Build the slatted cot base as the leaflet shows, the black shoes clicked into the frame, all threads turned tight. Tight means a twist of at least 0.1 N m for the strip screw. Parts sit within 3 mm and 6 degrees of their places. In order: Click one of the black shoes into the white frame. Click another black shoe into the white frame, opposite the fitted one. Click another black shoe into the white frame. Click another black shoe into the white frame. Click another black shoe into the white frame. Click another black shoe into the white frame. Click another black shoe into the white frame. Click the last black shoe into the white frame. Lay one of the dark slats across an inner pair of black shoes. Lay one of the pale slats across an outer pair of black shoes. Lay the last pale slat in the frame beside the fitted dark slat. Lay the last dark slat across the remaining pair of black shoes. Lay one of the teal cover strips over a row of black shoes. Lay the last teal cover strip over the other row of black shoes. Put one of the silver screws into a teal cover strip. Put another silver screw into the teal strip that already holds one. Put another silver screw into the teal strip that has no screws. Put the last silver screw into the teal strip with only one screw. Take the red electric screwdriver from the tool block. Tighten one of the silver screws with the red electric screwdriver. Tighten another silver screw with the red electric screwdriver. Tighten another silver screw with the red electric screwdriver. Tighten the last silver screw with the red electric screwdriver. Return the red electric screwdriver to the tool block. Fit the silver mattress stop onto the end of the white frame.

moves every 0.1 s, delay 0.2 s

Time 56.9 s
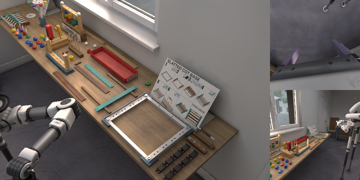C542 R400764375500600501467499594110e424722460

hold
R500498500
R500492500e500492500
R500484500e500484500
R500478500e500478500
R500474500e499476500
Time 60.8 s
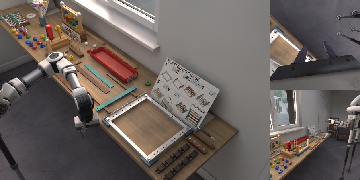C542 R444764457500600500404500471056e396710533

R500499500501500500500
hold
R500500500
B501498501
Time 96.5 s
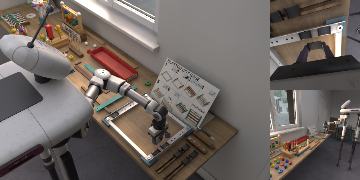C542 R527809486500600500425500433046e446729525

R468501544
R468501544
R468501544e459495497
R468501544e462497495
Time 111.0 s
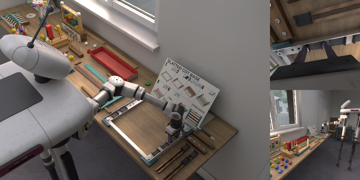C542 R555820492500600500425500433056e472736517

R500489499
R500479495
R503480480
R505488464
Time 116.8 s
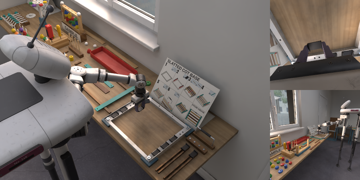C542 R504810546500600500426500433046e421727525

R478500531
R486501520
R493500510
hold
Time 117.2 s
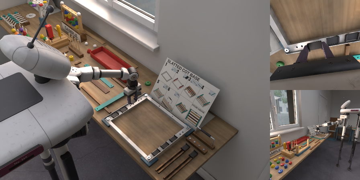C542 R494811561500600500426500433046e415727524

hold
hold
R501510500
R501518500
R501517499
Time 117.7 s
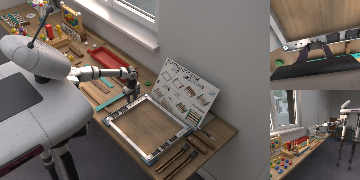C542 R492811563500600500426500433046e414727524

R501511499
R500508500
R500507501
R500507500
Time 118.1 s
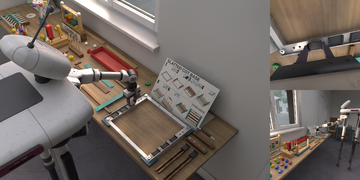C542 R493817562500600500426500433046e416730524

R500507500
R500506500
R500507500
R500510500
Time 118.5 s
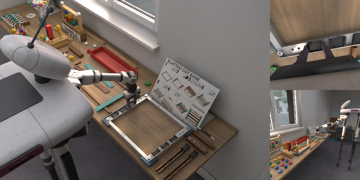C542 R493820562500600500426500433046e416732524

R500511500
R500511500
hold
hold
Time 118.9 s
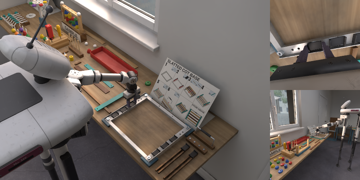C542 R493820562500600499426500433046e417732524

R500506500
R500501500
R500500500
R500499500
hold
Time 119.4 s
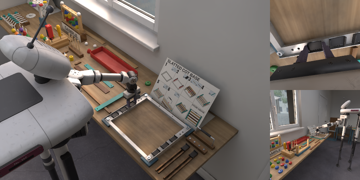C542 R493820562500600499426500433046e416732524

hold
hold
R500498500
hold
hold
R500499500
R500501500501500500510
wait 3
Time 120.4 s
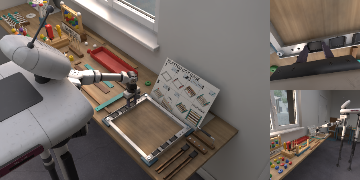C542 R493820562500600499426500433046e416732524

R500498500
R500489500
R502479498
R510476489
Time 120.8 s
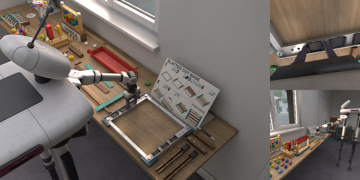C542 R493820562500600500426500433056e416731524

R520480478
R529490469
R533498465
R535502463e524504503
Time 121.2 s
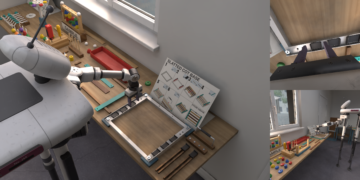C542 R497811557500600500426500433056e417726525

R535502463e524506502
R535502463
R534502463499500500500
R534502462
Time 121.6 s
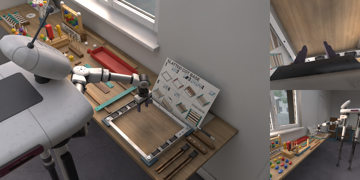C542 R512811542500600500426500433056e427727526

R535502462
R535502463
R535502463
R535501463
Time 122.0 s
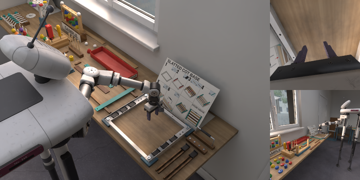C542 R528811526500600500426500433056e441728526

R535501463
R535501463e537507489
R534501463
R532502464
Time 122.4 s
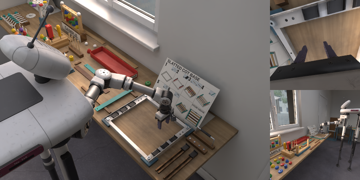C542 R543812510499600500426500433056e457730523

R530502468
R523501476
R515500484
R507500492
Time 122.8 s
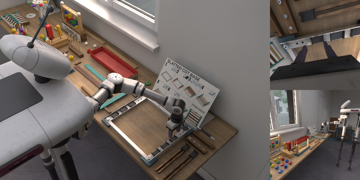C542 R557813494499600500426500433056e473732517

hold
hold
hold
hold
R506502494
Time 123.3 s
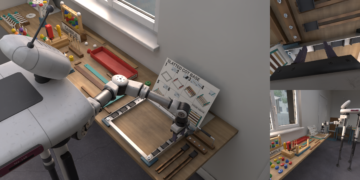C542 R561813490500600500426500433056e477733515

R512503486
R517505479
R519507477
R516511481
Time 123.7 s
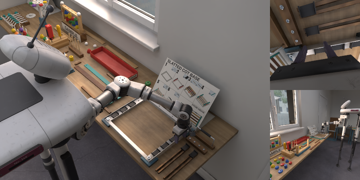C542 R566814485500600500426500433056e482734511

R511515487
R506515494500501499500
R502513498
R500508500
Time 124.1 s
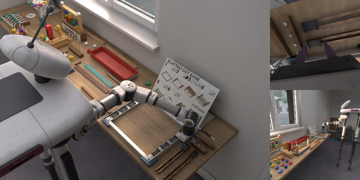C542 R571819479499600500426500433056e488736507

hold
hold
R500499501500500500460
R500499501500500500460
R500500500500500500460
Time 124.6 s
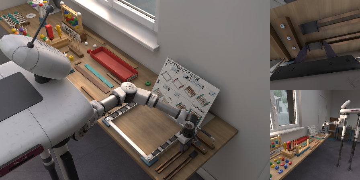C542 R571822479500600500425500434056e489738506

hold
R500500500500500500460
R500500500500500500490
R500500500500500500490
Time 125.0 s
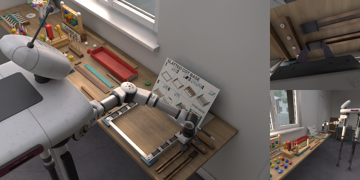C542 R571822479500600500425500434047e489738506

R500500500500500500490
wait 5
R500491500
R499480501
R499473508
R498473517
R498482530
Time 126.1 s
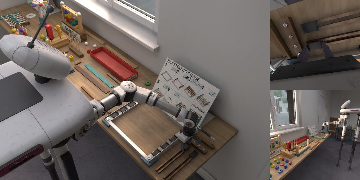C542 R571818479500600500425500434046e488736507

R497495540
R497501542
R497501537500499500500
R498500527
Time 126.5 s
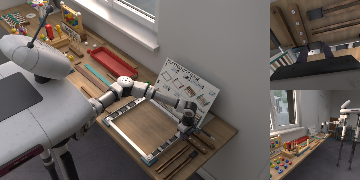C542 R570810491500600500425500434046e484731511

R499500518
R500501509
hold
R500500500
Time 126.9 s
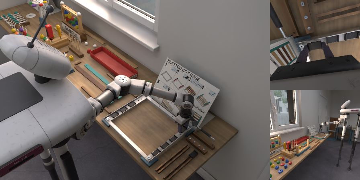C542 R569811504500600500426500433046e481732513

hold
R500501500
R499509500
R499517500
R499517500
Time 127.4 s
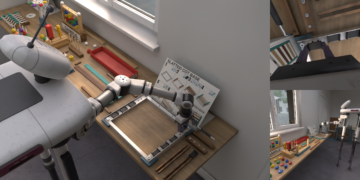C542 R569811504500600500426500433046e481732513

R500512499
R500507500
R500506500e500507499
R500506500
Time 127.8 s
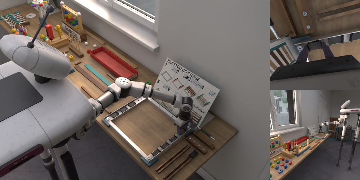C542 R568817504500600500426500433046e481735512

R500507500
R500506500
R500507500
R500509500
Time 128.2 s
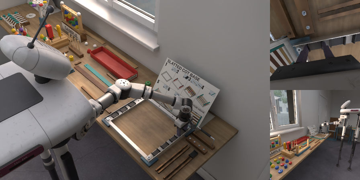C542 R568820504500600500426500433046e482737511

R500511500
hold
R500511500
hold
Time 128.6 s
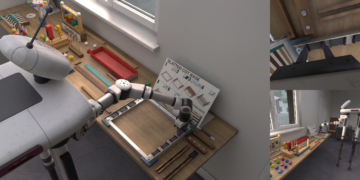C542 R568820504500600500426500433046e482737511

hold
R500506500
R500501500
R500500500
R500499500
hold
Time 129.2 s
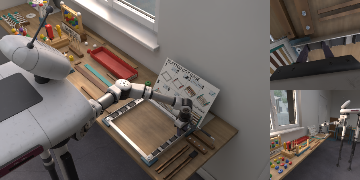C542 R568820504500600500426500433046e482737511

hold
R500500500
R500501500500500500510
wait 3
R500498500
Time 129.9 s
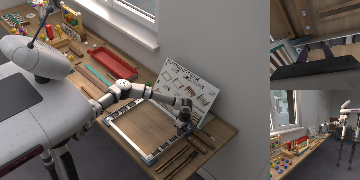C542 R568820504500600500426500433052e482737511

R500488499
R500479495
R502481479
R503488461
